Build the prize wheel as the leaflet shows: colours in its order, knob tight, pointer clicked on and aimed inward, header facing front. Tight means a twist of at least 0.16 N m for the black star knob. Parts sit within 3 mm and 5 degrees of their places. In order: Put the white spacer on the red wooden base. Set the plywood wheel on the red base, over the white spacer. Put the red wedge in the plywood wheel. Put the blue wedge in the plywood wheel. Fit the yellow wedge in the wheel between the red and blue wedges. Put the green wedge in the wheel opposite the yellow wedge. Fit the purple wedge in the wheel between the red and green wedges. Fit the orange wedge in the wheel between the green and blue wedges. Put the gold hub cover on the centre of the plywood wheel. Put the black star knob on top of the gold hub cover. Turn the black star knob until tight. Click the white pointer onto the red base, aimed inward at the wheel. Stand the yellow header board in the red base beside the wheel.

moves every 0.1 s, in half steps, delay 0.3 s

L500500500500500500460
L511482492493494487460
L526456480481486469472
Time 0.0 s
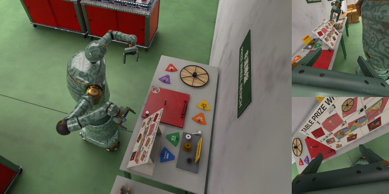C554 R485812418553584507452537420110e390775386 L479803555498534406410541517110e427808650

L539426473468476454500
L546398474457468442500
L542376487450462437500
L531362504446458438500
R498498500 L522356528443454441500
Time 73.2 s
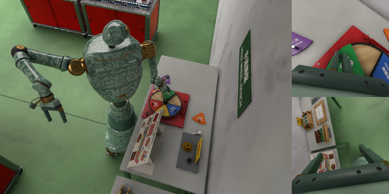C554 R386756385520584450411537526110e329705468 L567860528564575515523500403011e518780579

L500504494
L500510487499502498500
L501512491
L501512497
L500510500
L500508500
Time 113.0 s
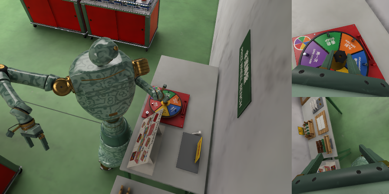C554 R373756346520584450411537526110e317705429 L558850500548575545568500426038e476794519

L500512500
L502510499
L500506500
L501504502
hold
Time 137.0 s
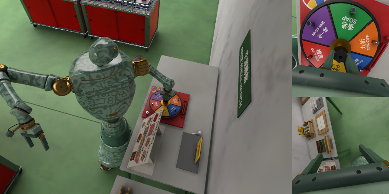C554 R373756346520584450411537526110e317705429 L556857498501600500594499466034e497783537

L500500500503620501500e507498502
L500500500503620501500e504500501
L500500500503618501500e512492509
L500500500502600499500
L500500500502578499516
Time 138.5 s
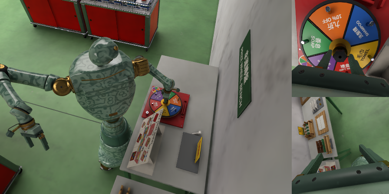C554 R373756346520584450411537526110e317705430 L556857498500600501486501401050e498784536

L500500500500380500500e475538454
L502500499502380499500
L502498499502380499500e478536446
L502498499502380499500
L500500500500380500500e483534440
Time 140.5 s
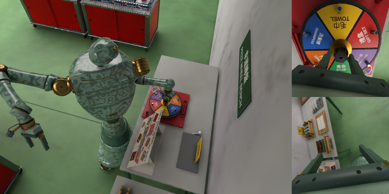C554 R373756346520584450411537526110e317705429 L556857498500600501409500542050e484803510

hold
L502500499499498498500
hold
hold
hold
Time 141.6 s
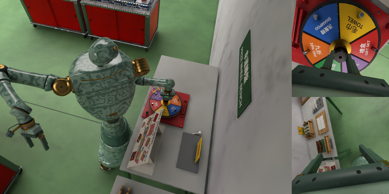C554 R373756346520584450411537526110e317705429 L555857498500600501400500509034e484803510

L502500499501622502500
L500500500499622503500
L500500500499620503500e526466544
L500500500501622502500
L500500500501620502500
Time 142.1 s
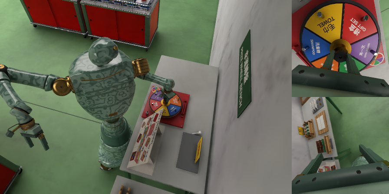C554 R372756346520584450411537526110e317705429 L556857498501600501453499588034e489794524

L500500500501622502500e534462536
L500500500501620502500e528472526
L500500500501620504500e517486513
L500500500501622502500e504500501
L500500500501620502500e501504497
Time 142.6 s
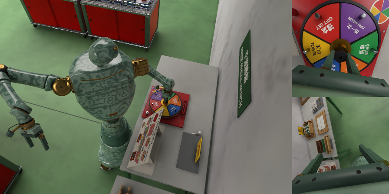C554 R372756346520584450411537526110e317705430 L556857498501600500559499581034e496785535

L499500498503622501500e507498502
L499500498503620501500e507498502
L500500500501622502500e504498501
L498500501501620502500e504500501
L500500500503622501500e501504497
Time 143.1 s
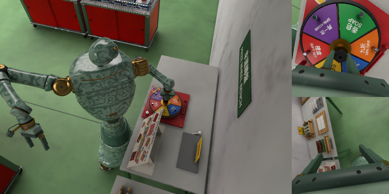C554 R373756346520584450411537526110e317705430 L556857498501600500599499484034e498783537

L500500500503622501500e501504497
L498500501503618501500e504500499
L498500501503602501500e508494505
L498500501503584501500e502500499
L498500501503572501500e503500501
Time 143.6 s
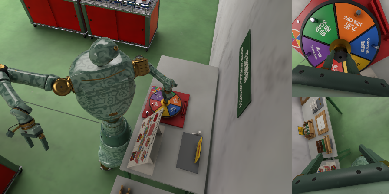C554 R373756346520584450411537526110e317705430 L556858498500600500529500404034e498783537

L498500501502566499500
L498500501502554499500
L498500501502542499500
L498500501502530499500e508494504
L498500501502518499500
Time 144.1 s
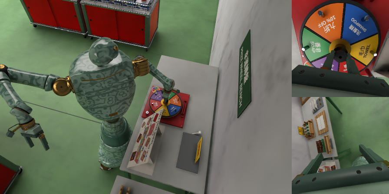C554 R373756346520584450411537526110e317705429 L556858498500600500454500411034e499781538

L498500501502510499500
hold
hold
L498500501502500499524
L498498501
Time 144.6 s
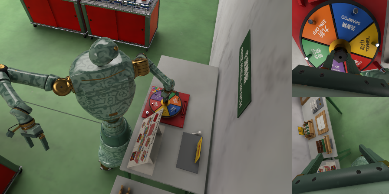C554 R373756346520584450411537526110e317705430 L556858498500600500434500425034e502779540

L502494499
L504490501
L505478502501498502500
L510464503505492507500e513500500
L532458495513472519500e553528477
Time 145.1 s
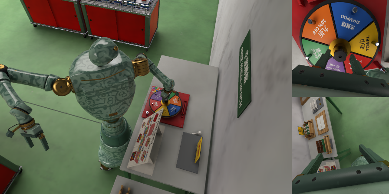C554 R373756346520584450411537526110e317705430 L556857498500600501433501425058e502779540

L555458480522450532486e620522467
L570462464524434542500
L577464449518426544500
L579464435512420545500
L578462427506418540500
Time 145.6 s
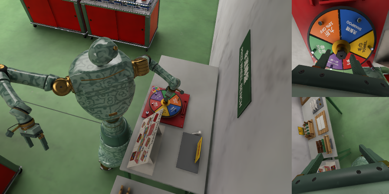C554 R372756346520584450411537526110e317705430 L562848496486599508450500414046e515781537

L582464420498416537500
L588466413493414532500
L593470409489414527500
L598472405485414523500
L601478404484414514500
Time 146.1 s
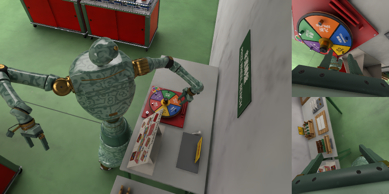C554 R373756346520584450411537526110e317705430 L583839479448585490520501402044e554770522

L604482405486414509500
L599492415489420504500
L591502429494426500500
L572518451499440498500
L547528472503456497500
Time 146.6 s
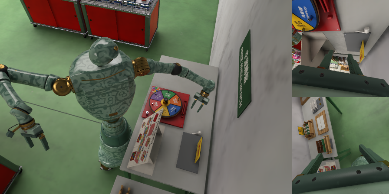C554 R373756346520584450411537526110e317705429 L609832454460570441583501445044e564771505

L524524489503476497500
hold
hold
hold
hold
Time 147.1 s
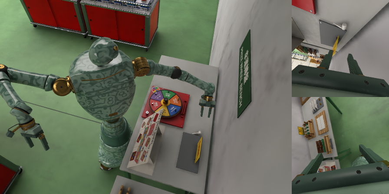C554 R373756346520584450411537526110e317705429 L626835443491569428599501489044e564775501

hold
L499500498
L497500499
L497500499
hold
hold
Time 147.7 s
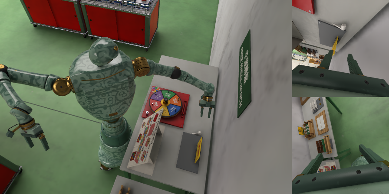C554 R373756346520584450411537526110e317705429 L626836443492569428599500489044e564775501

R500504500 L500504500
R500514500e503508501 L500514500e494524496
R500530500e507520502 L500530500e492546495
R500544500e507532502 L500544500e493558492
R500552500e506536500 L502552499502500499500e495558487
R499550498e504536501 L502550499e495554487
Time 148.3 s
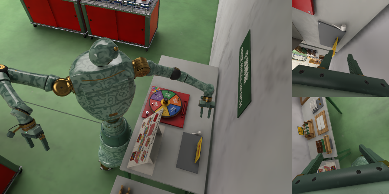C554 R373758346520584450411537526110e317706429 L625838443492569428599500489044e563777500

R499544498e504536501 L498544501e497550492
R500538500e505534502 L500538500e497546497
R499540503e505536502 L500542500e499546496
R500540500e505538502 L500542500e499546496
R500540500e505538502 L500540500e497546497
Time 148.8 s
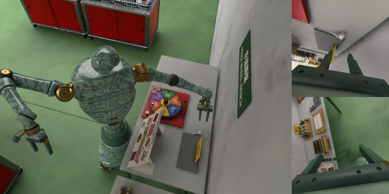C554 R373771345520584450411537526110e318715430 L625851443492570429599500489044e562792498

R500538500e506536504 L500536500e497546497
R499532503e506536506 L500530500e497544499
R499520503e507530508 L500520500e497538503
hold
L500500500498500501500
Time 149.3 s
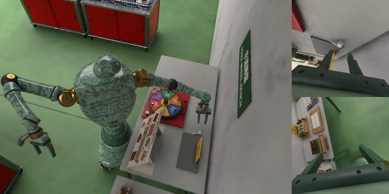C554 R373782345520584450411537526110e320725431 L625862443492570429599500489044e561804497

R498498501
hold
hold
L498514488496494499500
L495526474492490501500
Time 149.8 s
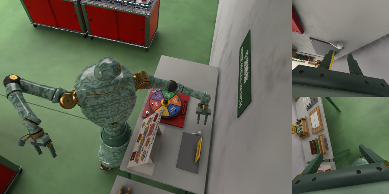C554 R373783346520584450411537526110e320728432 L626863443492570429599500490044e561809497

L492536467492490501500
L493540464494492500500
L494538466
L496534472
L498528477
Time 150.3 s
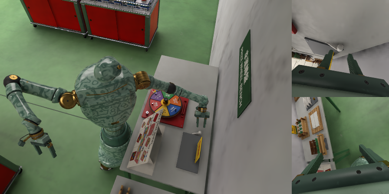C554 R373783346520584450411537526110e320728432 L624869437496566425600500495044e559813494

L500520481
L500514489
L501508496499500498465
L499506498
L501504497
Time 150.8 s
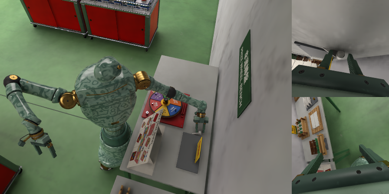C554 R373783346520584450411537526110e320728432 L624877431497565424600500497044e559816487

L501504497
hold
hold
hold
hold
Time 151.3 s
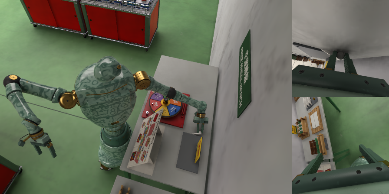C554 R372784346520584450411537526110e320728432 L624877430497565424600500496023e559816485

hold
L492484501502492499500
L482462504503484501500
L477438508498474501500
L482426509498468501500
L496420501498480501500
L512424493498500501500
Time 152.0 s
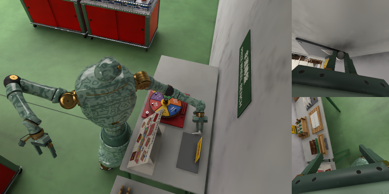C554 R373783346520584450411537526110e320728432 L622872431503566425600500504023e555818493

L520438491498524501500
L518458491500538500500
L511476494500528500500
L504492499500510500500
hold
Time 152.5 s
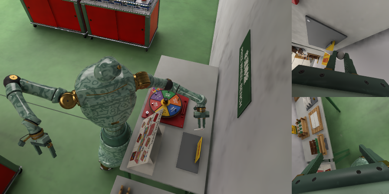C554 R373784346520584450411537526110e320728432 L623854431504565424600500505023e554813504

hold
hold
hold
L501498502
hold
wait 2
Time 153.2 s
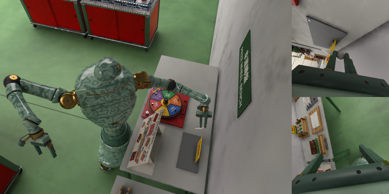C554 R373784346520584450411537526110e320728432 L624852430498565424600500497023e559809500

B500500501
L500500500 B500500505
B500500511
B499500517
B499499523
B499499529
B499499534
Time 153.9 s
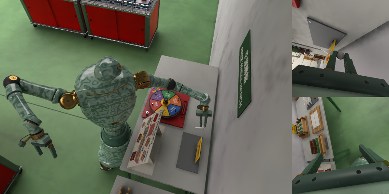C554 R374784345520584450410537525110e321728430 L624852433499565424600500499023e558809502

B498500539
B498499545
B498499550
B498499554
B498499559
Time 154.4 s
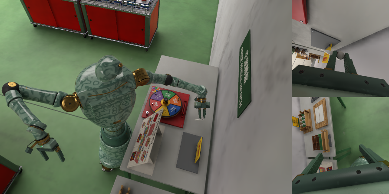C554 R387784338526584453408537515110e324728417 L626852454507565425600500510023e552809515

B498499564
B498499568
B498499571
B497498574
B497498577
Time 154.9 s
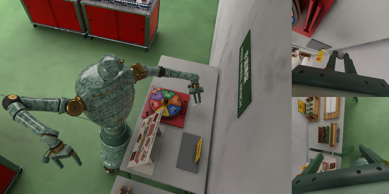C554 R413784330535584459407537496110e335728394 L622852493523565428595500530023e538809537

B497498580
B497499582
B497499584
B497498585
B497498587
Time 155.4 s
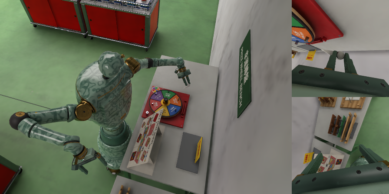C554 R448784328545584470412537470110e356728368 L605852542542565437583500555023e511809562

B497498588
B497498587
B497498587
B497498587
B497498586
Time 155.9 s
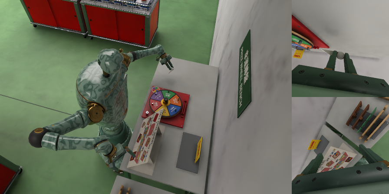C554 R488784338552584486426537444110e388728347 L569852590560565453562500579023e474809579

B497498585
B498499582
B498499581
B497498578
B497498575
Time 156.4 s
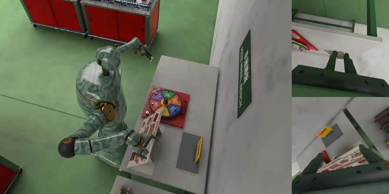C554 R523784359554584503447537423110e425728336 L520852624572565475534500594023e434809584

B497499573
B498499569
B498499565
B498499561
B498499556
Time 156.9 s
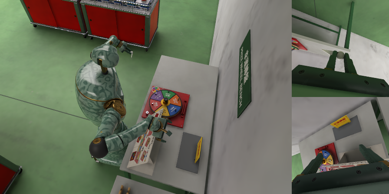C554 R547784387551584518471537411110e460728337 L469852641576565496505500600023e398809577

B498499552
B498499546
B498499541
B499499536
B499499530
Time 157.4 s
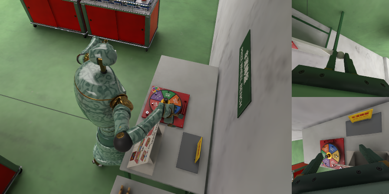C554 R560784413545584529492537407110e486728345 L428852643575565513483500599023e372809565

B499500525
B499500519
B500500514
B500500507
hold
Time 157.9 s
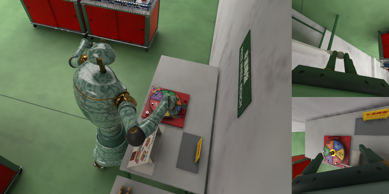C554 R564784429541584535503537407110e499728352 L404852640573565522471500596023e358809556

hold
hold
hold
hold
E495501
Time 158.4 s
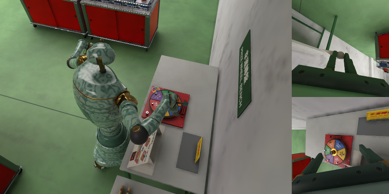C554 R565784432540584536506537407110e502728353 L399852639572565524468500595023e356809554

E480503
E455507
E425511
E396515
E370518
E350520
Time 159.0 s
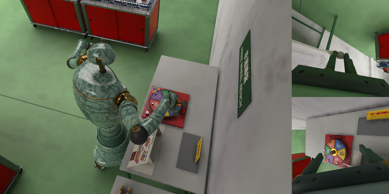C554 R565784432540584536506537407110e502728353 L399852639572565524468500595023e356809554

E336522
E330523
E332523
E341522
E356520
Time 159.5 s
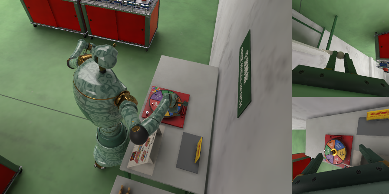C554 R565784432540584536506537407110e502728353 L399852639572565524468500595023e356809554

E377517
E404514
E435509
hold
hold
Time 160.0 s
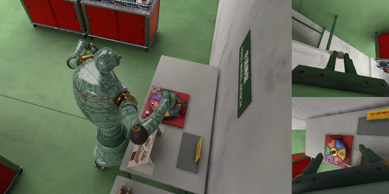C554 R565784432540584536506537407110e502728353 L399852639572565524468500595023e356809554

hold
hold
hold
hold
hold
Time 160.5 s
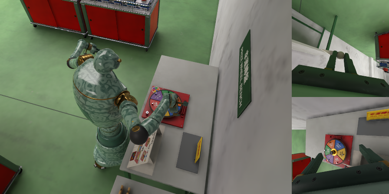C554 R565784432540584536506537407110e502728353 L399852639572565524468500595023e356809554

L528498487499514504500
L557498472498530511500
L576498449498548517500
L585498425497564521500
L585500408500572525500
L580500401504574524500
L575500398507576523500
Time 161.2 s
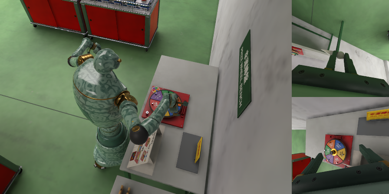C554 R565784432540584536506537407110e502728353 L412852631569572505494499600023e357807557

L573500399510576524500
L571502399513576522500
L567500400517576519500e545506526
L565500401518574516500e552516521
L567500400522574513500e560522519
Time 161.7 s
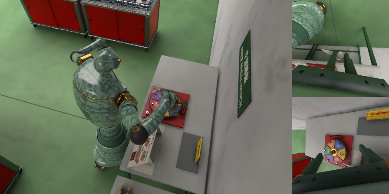C554 R565783432540584536506536407110e502728353 L433853605541587471559499581023e362802566

L566500403523574511500e567526515
L566500404525574509500e575530511
L566500405526574504500e579532504
L566500404525574500500e582534497
L566498404526574496500e584536489
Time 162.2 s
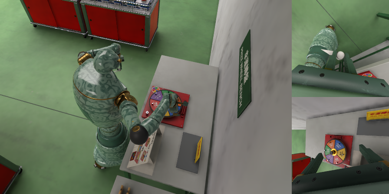C554 R565784432540584536506536407110e502728353 L451853579507596473597500525023e376806571

L568498404525574492500e586538480
L569500402522574489500e583538470
L569500402522572487500e580526473
L569498400521572483500e576528464
L569498398518572479500
